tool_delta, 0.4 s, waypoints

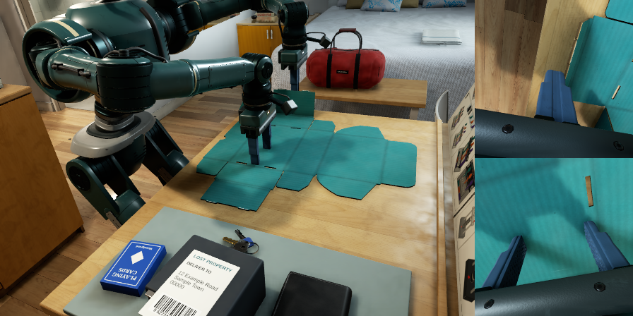R 23 435 757, 1 100 0, -42 0 -91, 68. L 142 375 1018, 1 100 1, -42 1 -91, 0. Base. Camera 450, -4 51 86, 100 8 0

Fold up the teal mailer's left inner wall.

R500501509501500500499 L503554510499500502500 B500500500
